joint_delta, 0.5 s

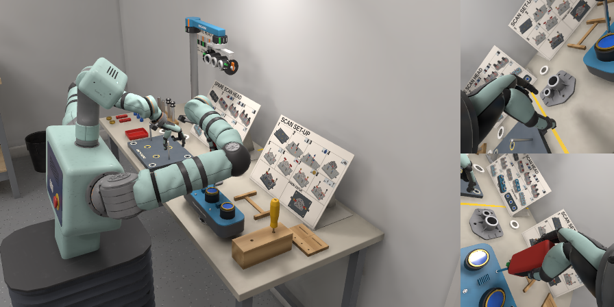R joints 104 36 -66 102 97 -98 95, 499 54 1059, 1 -1 -100, 91 40 1, 34, tips 2 14 103, 21 58 105, 5 65 105. L joints 48 98 -36 134 87 -72 77, 442 300 970, 0 1 -100, -100 9 0, 40, tips 13 -3 105, 13 -75 105, 6 -37 62. Torso joints 210. Base. Camera -151 -1180 1746, 44 77 -46, 87 -49 1

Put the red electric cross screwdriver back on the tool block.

R506493487492504489525485t524549474i496473488m498478492 L501498499498500499499499t500499500i500500500m500500500
